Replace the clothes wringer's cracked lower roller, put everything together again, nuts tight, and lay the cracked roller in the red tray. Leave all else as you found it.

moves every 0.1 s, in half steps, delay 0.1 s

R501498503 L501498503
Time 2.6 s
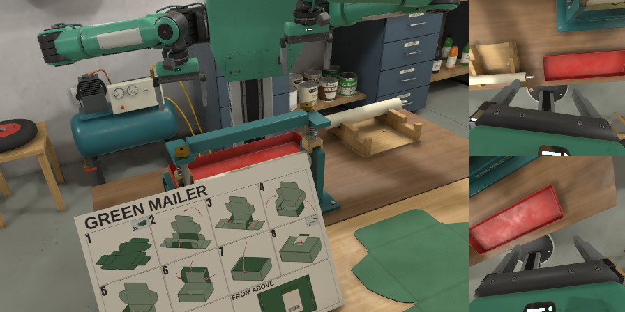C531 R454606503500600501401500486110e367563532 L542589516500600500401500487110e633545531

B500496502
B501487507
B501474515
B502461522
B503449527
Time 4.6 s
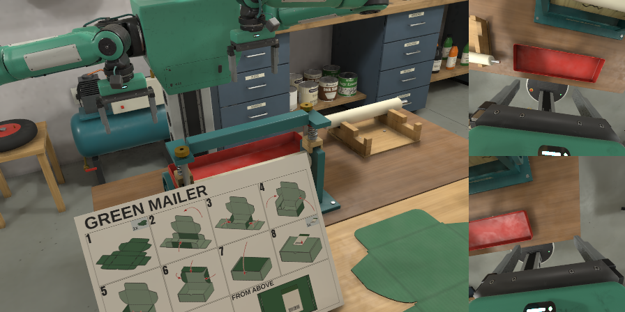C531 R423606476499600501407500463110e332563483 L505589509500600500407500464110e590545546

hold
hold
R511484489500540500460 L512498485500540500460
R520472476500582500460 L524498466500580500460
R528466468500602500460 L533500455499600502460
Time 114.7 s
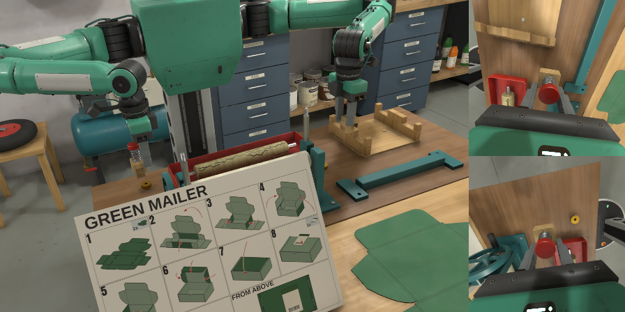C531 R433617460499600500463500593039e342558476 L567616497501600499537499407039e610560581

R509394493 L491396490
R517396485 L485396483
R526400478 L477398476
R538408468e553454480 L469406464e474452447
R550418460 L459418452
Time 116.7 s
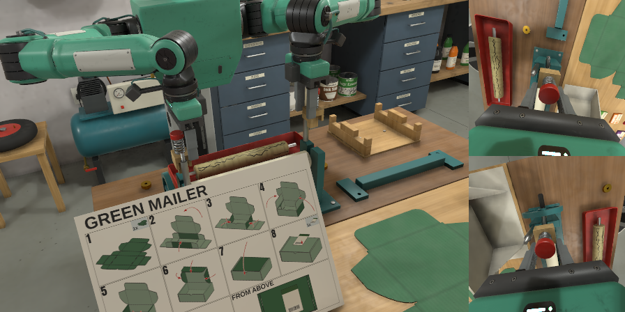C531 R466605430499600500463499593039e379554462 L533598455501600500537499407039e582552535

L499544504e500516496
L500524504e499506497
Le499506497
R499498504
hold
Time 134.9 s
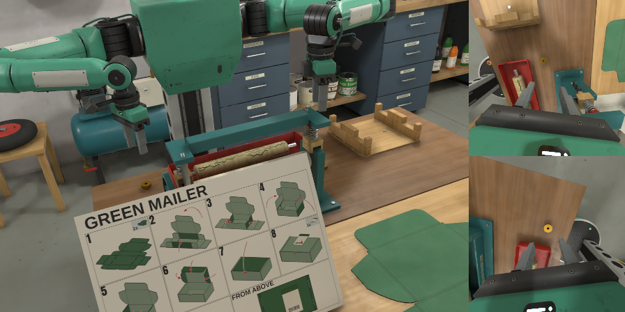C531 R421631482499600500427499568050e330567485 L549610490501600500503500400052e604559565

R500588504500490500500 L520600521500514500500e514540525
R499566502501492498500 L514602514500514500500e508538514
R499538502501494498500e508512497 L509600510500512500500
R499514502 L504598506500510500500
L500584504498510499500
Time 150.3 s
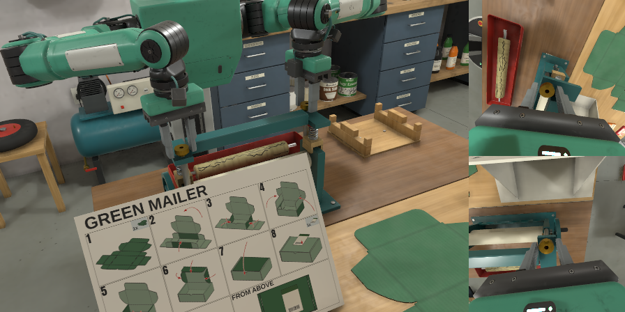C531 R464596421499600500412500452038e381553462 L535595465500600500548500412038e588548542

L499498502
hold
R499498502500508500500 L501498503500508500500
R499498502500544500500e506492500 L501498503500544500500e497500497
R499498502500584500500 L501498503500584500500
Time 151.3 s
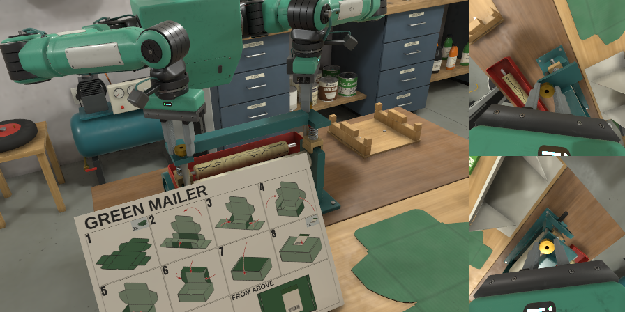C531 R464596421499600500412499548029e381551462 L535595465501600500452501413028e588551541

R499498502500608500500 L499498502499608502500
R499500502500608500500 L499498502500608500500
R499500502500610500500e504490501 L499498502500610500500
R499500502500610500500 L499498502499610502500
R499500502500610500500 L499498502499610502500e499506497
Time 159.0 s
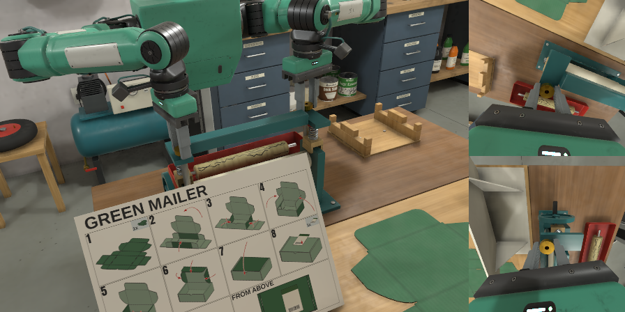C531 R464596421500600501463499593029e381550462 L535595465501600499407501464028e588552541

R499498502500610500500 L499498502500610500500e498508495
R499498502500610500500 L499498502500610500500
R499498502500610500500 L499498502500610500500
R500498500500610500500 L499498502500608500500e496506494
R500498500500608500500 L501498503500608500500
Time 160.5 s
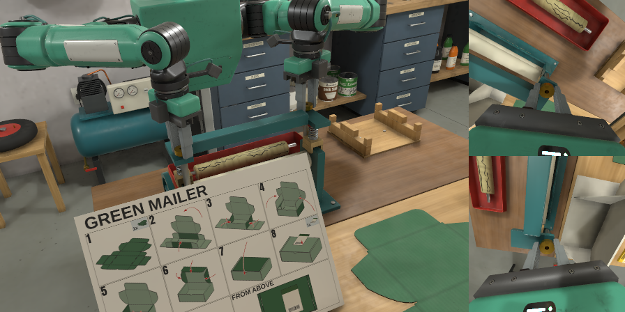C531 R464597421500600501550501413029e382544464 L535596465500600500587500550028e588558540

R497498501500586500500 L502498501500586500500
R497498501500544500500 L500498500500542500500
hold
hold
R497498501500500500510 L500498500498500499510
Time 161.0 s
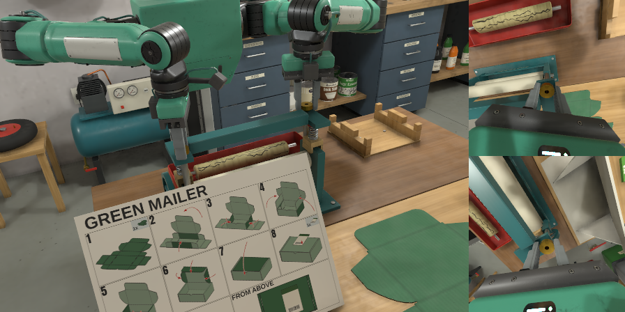C531 R464597421500600501503501400029e382542464 L535596465500600500600500503028e588558540

R497498501500500500509
hold
hold
R500496504500494500500 L500496504500496500500
R500484504499476502500 L500484504500476500500
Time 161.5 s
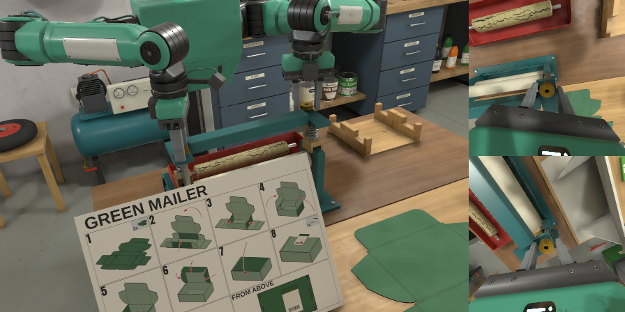C531 R464597420500600501503501400038e382542464 L535596464501600499600499503038e588558540

R501472503499452502500 L499472502500450500500e493482495
R499476502498420499500 L499476502500420500500e493482495
R499490504500396500500 L499488502500396500500e496486499
R499498502500384500500 L499498502500384500500
R501500503500382500500 L499500502500382500500
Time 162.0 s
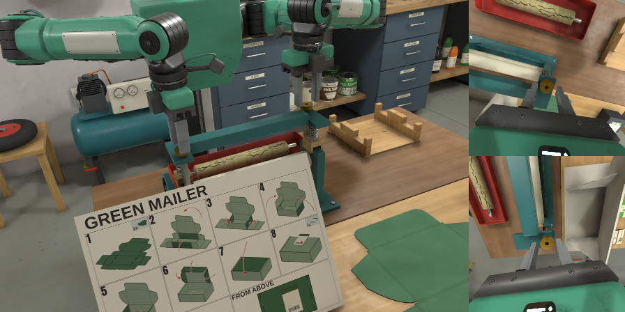C531 R464593421499600500563501422038e382543464 L535591465501600500578500563038e587554540

R499498502500382500500 L499500502500382500500
R499498502499380502500e506508496 L499498502498382499500e496492500
R499498502500380500500 L499498502498380499500
R499498504500382500500 L500496504500380500500
R499498504500382500500 L500498504500382500500e498494499
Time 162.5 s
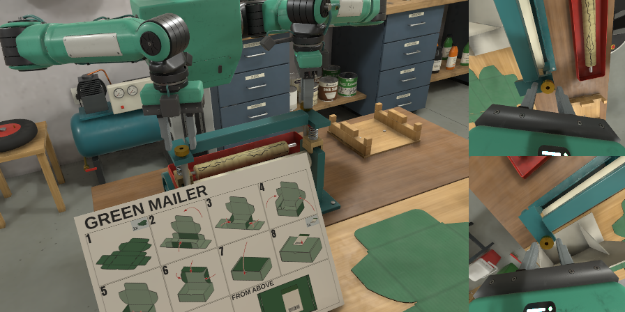C531 R464593421499600500598501520038e382546463 L535592464501600499480501598038e588553540

R499498502500382500500 L499498502500382500500
R499498502500382500500 L499498502499382502500e496488499
R499498502500382500500 L499498502499382502500
R501498503500382500500 L499498502500382500500
R501498503499382502500e507504498 L499500504500382500500e496492499
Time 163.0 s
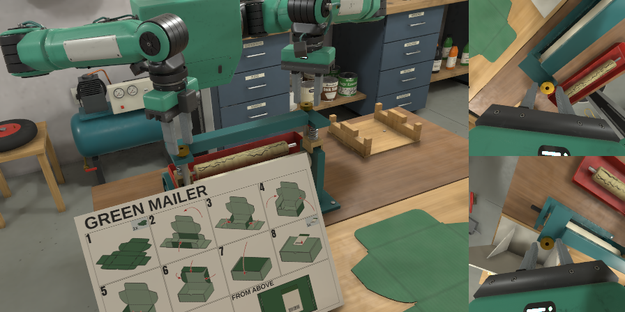C531 R464593421499600500529500596038e382549462 L535592464501600499404501529038e587551541

R499500502499380502500 L499498502500380500500
R499496504500380500500 L501496503498380499500
R499498504500382500500 L499498502498382499500e496490499
R499498502500382500500 L499498502500382500500
R499498502500382500500 L499498502499382502500e497488501
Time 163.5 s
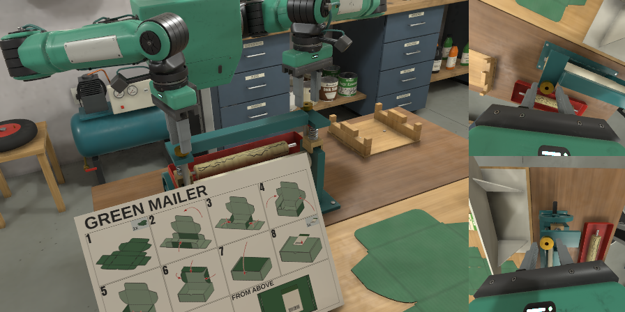C531 R464593421499600500429500570038e382550462 L535592464501600499429500429038e587547541

R499498502502382501500 L499500504499382502500
R499498502501382503500 L499498504498382499500
R501502503499384502500 L499500502500384500500e494488498
R501512503500406500500 L499512502500406500500
R499522502500432500500 L499522502500432500500
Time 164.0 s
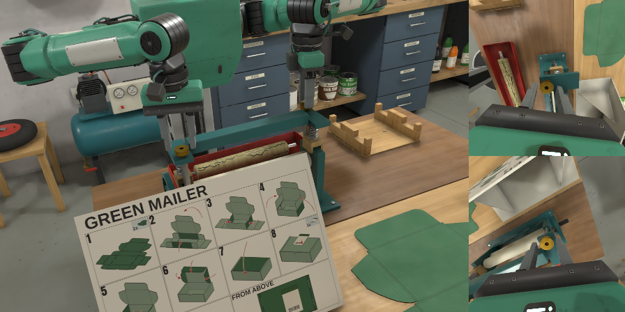C531 R464593421499600500404499473038e382553462 L535592464501600500527499404038e587544542

R499518502500464500500 L499520502500464500500
R499506502500488500500 L501506503
R499498504
hold
hold
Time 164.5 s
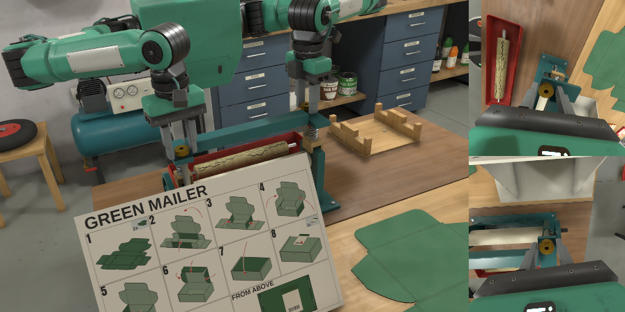C531 R464597421499600500412499452038e382554462 L535595465501600500548499412038e587545542

hold
R499498502500500500462 L499498502500500500462
hold
hold
R499498502
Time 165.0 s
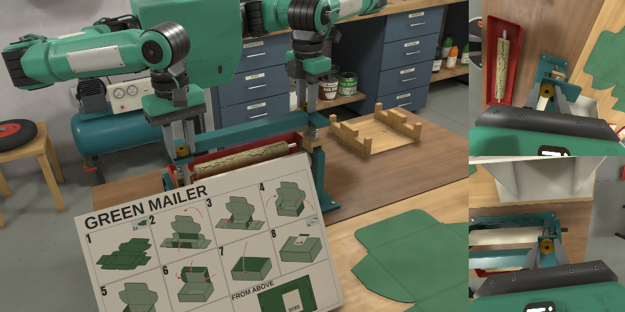C531 R464597421499600500412499452029e382554461 L535595465501600500548500412029e587545542

R499498502500524500500e506492500 L500498500498524499500
R499498502500566500500 L500498500498566499500
R499498502500598500500 L500498500498596499500e500510496
R499498502498608499500 L500498500500608500500
R499498502498608499500 L500498500500610500500
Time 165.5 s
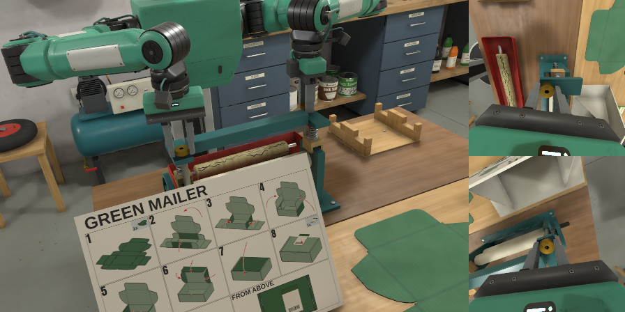C531 R464597421499600500400499501029e382553462 L535595465501600500500500400029e587547542

R499498502500608500500 L500498500500610500500e500512496
R499498502500610500500 L499498502500612500500
R499498502498610499500 L499498502500610500500
R499498502498610499500 L499498502500610500500e498512495
R499498502498608499500 L499498502500610500500
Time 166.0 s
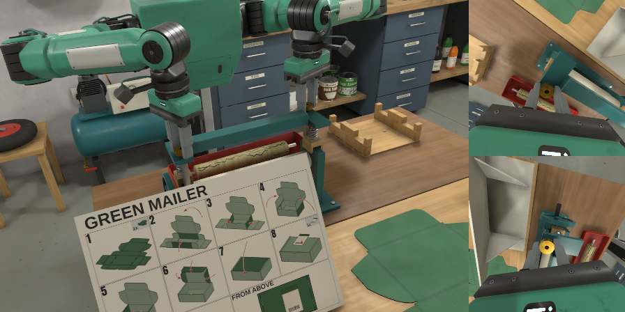C531 R464597421499600500446499584029e382552462 L535595465501600499416501446028e588550541

R499498502498608499500 L499498502500610500500
R499498502498610499500e504490501 L499498502500608500500e500510496
R499498502498610499500 L499498502500608500500
R499498502498610499500 L499498502500610500500
R499498502498610499500 L499498502501610498500e496506494
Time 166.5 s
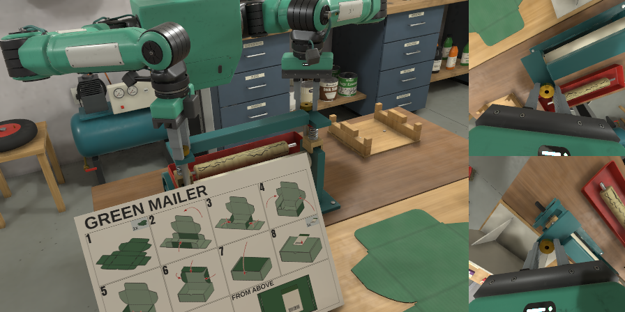C531 R464597421499600501542500591029e382550462 L535596465501600499409501541028e588553541

R499498502498608499500 L501498503501610498500
R499498502498608499500 L502498501500610500500
R499498502497610501500 L502498501500608500500e495508491
R499498502500610500500 L502498501501608498500
R499498502500608500500e506486502 L502498501501608498500
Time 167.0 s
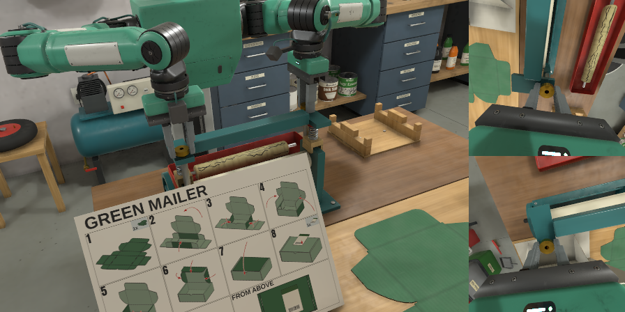C531 R464597421499600500599501514029e381548463 L535596465500600499485501599028e588555541

R499498502500608500500 L502498501501610498500
R499498502500610500500 L502498501500610500500e496504494
R499498502500610500500 L500498500500610500500
R499498502500610500500 L500498500500608500500
R499500502500610500500 L500498500500610500500e496506494
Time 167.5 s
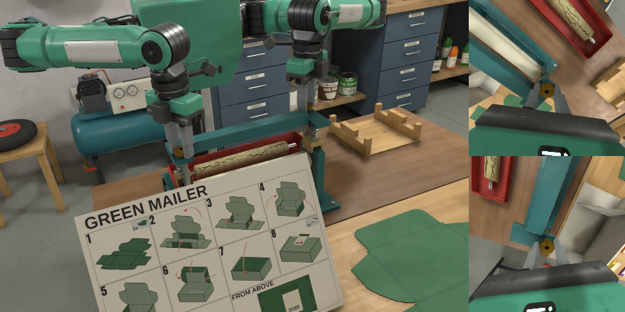C531 R464597421499600500566501425029e382545463 L535596465500600500575500566028e588557540

R499500502500608500500 L500498500500610500500
R499500502500584500500 L500498500500586500500
R499498502500544500500 L500498500498542499500
hold
hold
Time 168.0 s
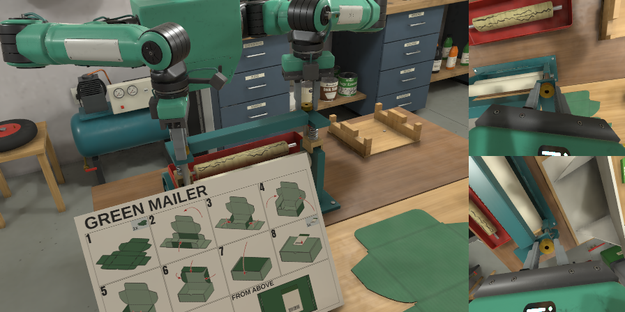C531 R464597421499600500503500400029e382544464 L535596465501600500600500503028e588558540

L500498500500500500500
hold
hold
R499498502500500500510 L500498500498498499510
R499498502500500500509
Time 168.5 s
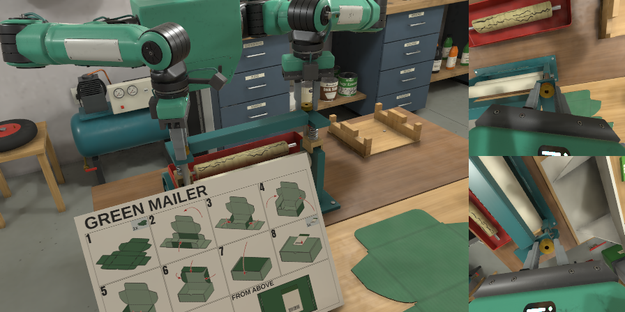C531 R464597421499600500503500400037e382544464 L535596465501600499600499503032e588558540

hold
hold
R499490504498486499500 L499490504500488500500
R499476504500464500500 L499476504500466500500
R499472502500436500500 L499472502500436500500e494478498
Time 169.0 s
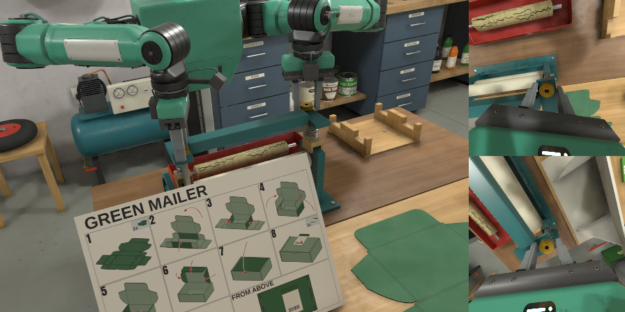C531 R464596421499600500510500400038e382543464 L535595464501600499600499509038e588557540

R501482503500406500500 L499482502500406500500
R499494502500388500500 L499494502500388500500
R499500502500382500500 L499500502500382500500
R499500502500382500500e506508496 L499498502500380500500e497492501
R499498502500382500500 L501498503500382500500
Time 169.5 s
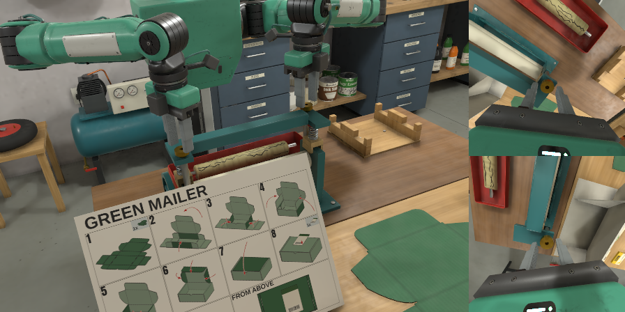C531 R464593421499600501585501447038e382545463 L535592464501600500553500585038e587554540

R499496502500382500500 L500496504498382499500
R500498504500382500500 L500500504500382500500e498494499
R501500503500382500500 L499500502499380502500
R499498502500382500500 L499498502499380502500e496488499
R499498502500382500500 L499498502500382500500
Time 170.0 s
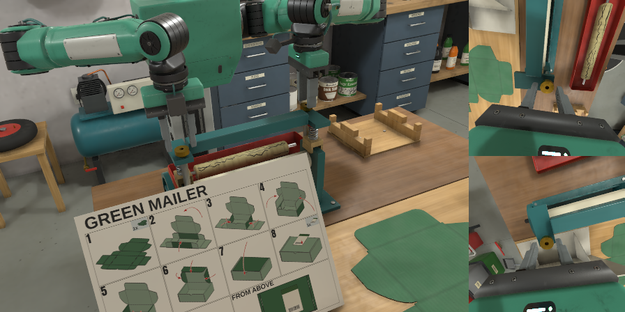C531 R464593421499600501587500549038e382548463 L535592465500600499450501587038e588551541

R499496502500380500500 L499496502500382500500
R499498502500380500500 L499498502500382500500e496492499
R499500502500382500500e505506498 L499498502500382500500
R499498504500382500500 L499498502500382500500
R499498504500382500500 L499498504500382500500
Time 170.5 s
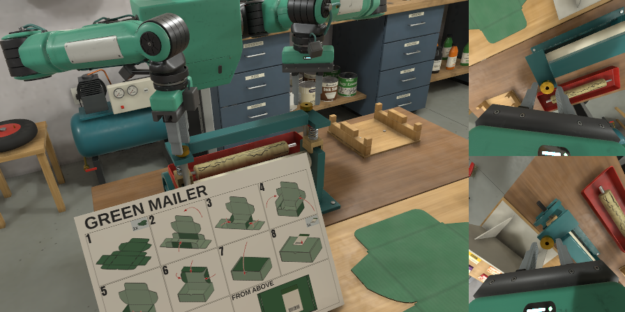C531 R464593420499600500497500600038e382549462 L535592464501600500400501497038e587548541

R499498502500382500500 L499500504500382500500e497492501
R499498502500382500500 L499498502498380499500
R501498503500382500500 L499496502498380499500
R500498504500380500500e507504498 L499498502499382502500e497488501
R499498502500380500500 L499500502499382502500
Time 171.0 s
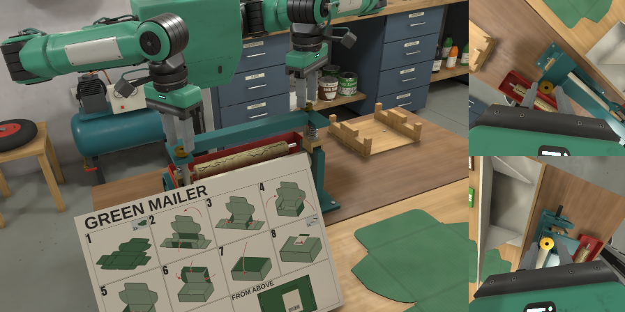C531 R464593421499600500410499544038e382552462 L535592465501600499456500410038e587545542

R499498502500382500500 L501498503500382500500
R499508502500396500500 L499506502500394500500e496492499
R499520502500418500500 L499520502498418499500
R499524502499448502500 L499524504500450500500
R499514504499478502500 L499514502500478500500
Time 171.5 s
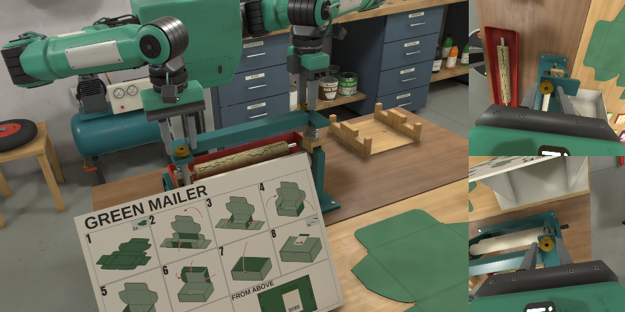C531 R464596421500600500410500457038e382555461 L535595465501600499543499410038e587543542

R500502504500494500500 L501502503
hold
R499496502
hold
R499498502500502500462 L499500502500500500462
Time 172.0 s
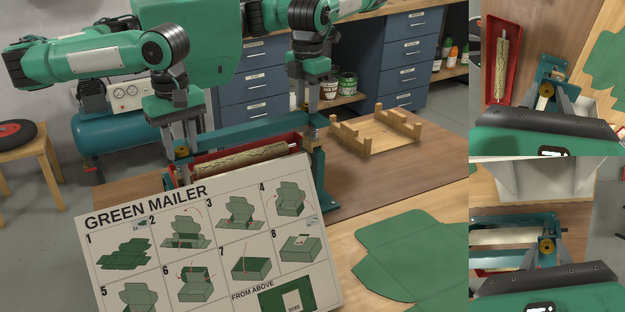C531 R464597421499600500413500452038e382555461 L535596465501600500548499412038e587543543

hold
L499498502
hold
R499498502500524500500 L500498500500524500500
R499498502500566500500 L500498500500566500500
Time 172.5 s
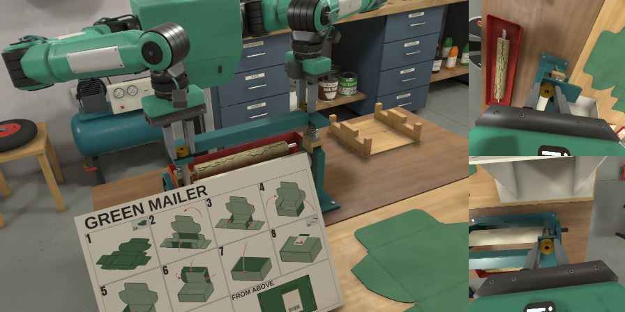C531 R464597421499600500411500454029e382555461 L535596465501600500547499412029e587544542

R499498502500596500500 L500498500500598500500e500512496
R499498502500606500500 L500498500500608500500
R499498502500610500500e506490500 L500498500500610500500
R499498502500610500500 L500498500500610500500
R499498502500610500500 L499498502500612500500e500512496
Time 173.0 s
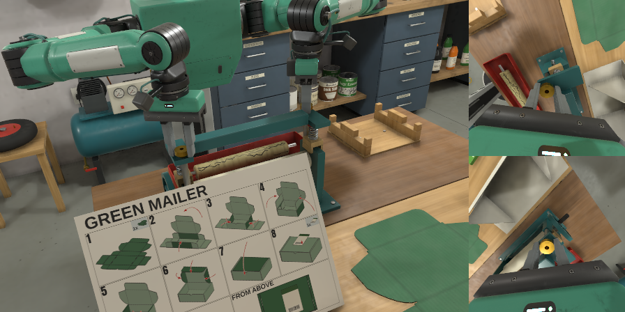C531 R464597421499600500408499540029e382553462 L535596465501600500462500408029e587547542

R499498502500608500500 L499498502500610500500
R499498502500608500500 L499498502500610500500
R499498502500610500500 L499498502500610500500e497510492
R499498502500610500500 L499498502500610500500
R499498502500610500500 L499498502500610500500
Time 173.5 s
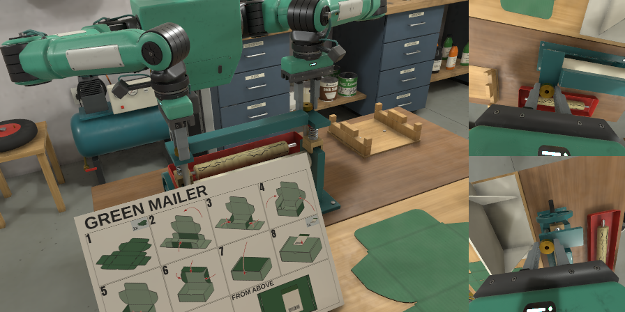C531 R464597421499600501483499599029e382552462 L535596465501600499401501483028e588550542

R499498502500608500500 L499498502500610500500e498510495
R499498502500608500500 L499498502500608500500
R499498502500610500500 L499498502500608500500
R499498502500610500500e506490500 L500498500500610500500e498510495
R499498502500610500500 L500498500501610498500
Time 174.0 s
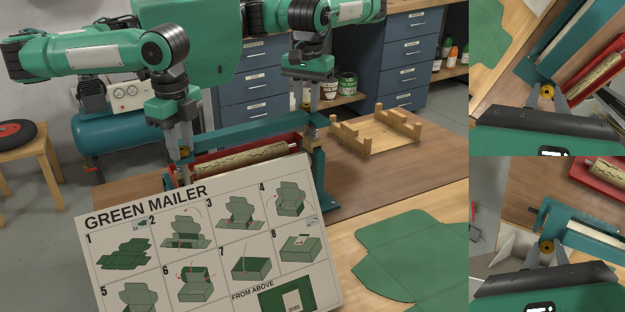C531 R464597421499600501574500568029e381550462 L535596465500600499432501573028e588553541

R499498502500610500500 L500498500501608498500
R499498502500608500500 L500498500500608500500e499508497
R499498502500608500500 L500498500500610500500
R499498502500610500500 L500498500500610500500
R499498502500610500500 L500498500500610500500e499508497
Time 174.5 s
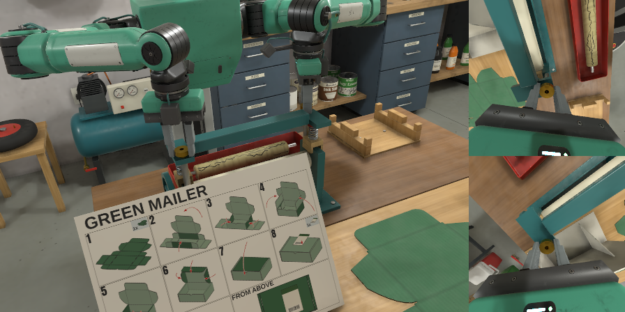C531 R464597421499600501597501475029e381548463 L535596465501600499525500597029e588555540

R499498502500610500500 L500498500500610500500
R499498502500608500500e508488501 L500498500500608500500
R499498502500610500500 L500498500498610499500
R499498502500610500500 L497498501498614499500e496504494
R499498502500588500500 L499498504500590500500
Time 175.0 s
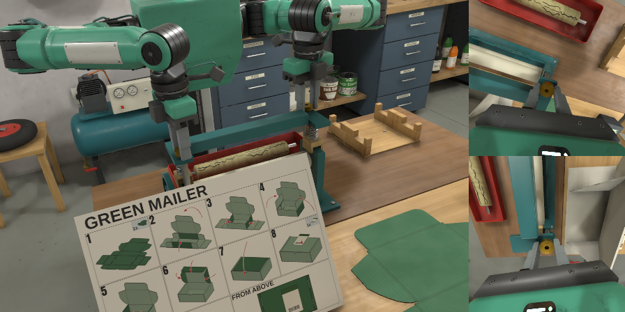C531 R464597421499600501532501405029e381545463 L535596464501600499595500533030e588556540

R499498502500546500500 L499498504500544500500
hold
L499498502500504500500
hold
hold
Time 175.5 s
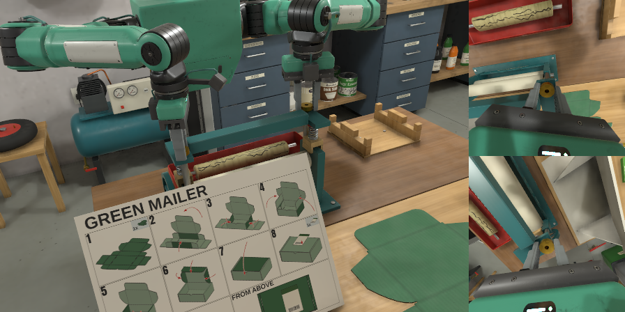C531 R464597421499600501504501400029e381545463 L535596464501600499600499504029e588557540

R499498502500502500510 L499498502500502500510
R499498502500502500509 L499498502500502500509
hold
hold
R501486503 L500488504
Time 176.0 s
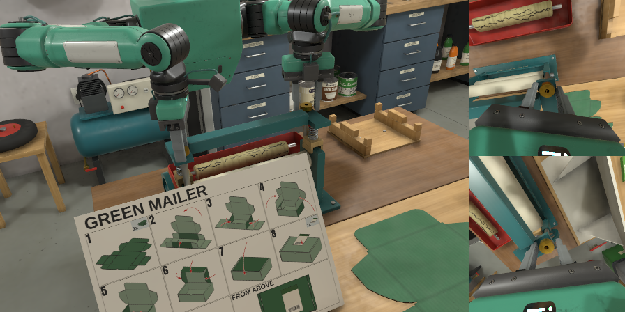C531 R464597421499600501503501400038e381545463 L535596464501600500600499503038e588556540

R501466503 L500468504
R499446504498500499540 L499450504500500500540
R498432506498500499540 L499438504500500500540
R493426512500498500540 L498432510500500500540e492466499
R484428524501498503538 L498428523498500499538e497448512
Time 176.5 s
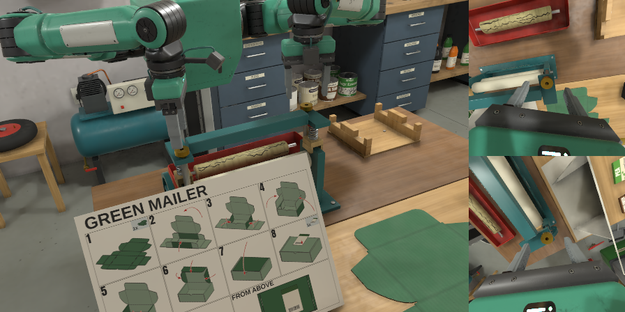C531 R464584421500600500503500400090e382539465 L534583465500600500600500503088e587551540

R472438545499490502500 L496434543500490500500e505440526
R458452568500480500500 L491446567500474500500e517452539
R448470583500472500500 L488466586500464500500e524454553
R446486588500472500500 L489482594500462500500e529464558
R445494590502472501500 L488490596502464501500e529480557
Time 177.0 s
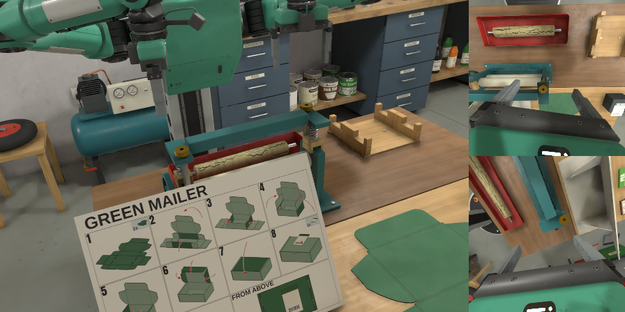C531 R453573438499600500521500402110e367535470 L532572483501600499597499525110e592537552

R445494590502474501500 L489494593502468501500e526490549
R446494588502474501500 L491494578502472501500
R447496585502474501500 L493494557500480500500
R454496572502478501500 L495498535500488500500
R466496553502484501500
